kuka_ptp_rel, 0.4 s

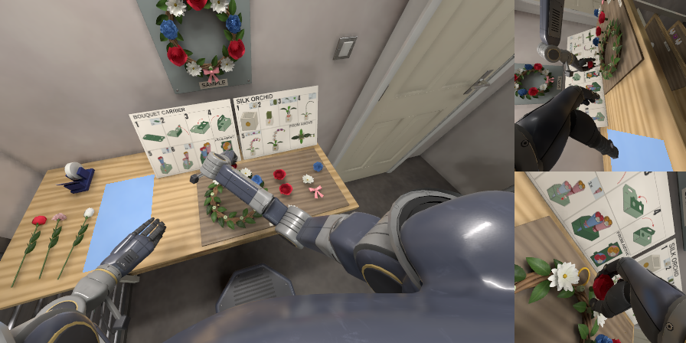R joints -21 33 -20 69 -27 -79 28, 560 -27 88, 3 -38 -92, 100 8 0, 29, tips 15 23 124, 24 67 126, 6 66 125, -10 41 64, -22 40 57. L joints 13 -31 33 124 70 -72 -123, 324 292 134, 64 24 -73, -44 89 -9, 96, tips 15 12 123, 21 -106 124, 4 -106 125, -13 -107 122, -28 -104 102. Torso joints 709. Base. Head -15 55. Camera 102 -17 709, 55 -15 -82, -26 -97 0

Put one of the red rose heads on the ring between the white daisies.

R: PTP_REL {A1 -0.02, A2 -0.37, A3 -0.10, A4 -0.48, A5 0.03, A6 0.99, A7 0.32}
R: GRIP(26.7)
R: SET_little({little_x 0.0, little_y -0.1, little_z 1.3})
L: PTP_REL {A1 -0.02, A2 0.08, A3 0.07, A4 -0.07, A5 0.02, A6 -0.07, A7 -0.01}
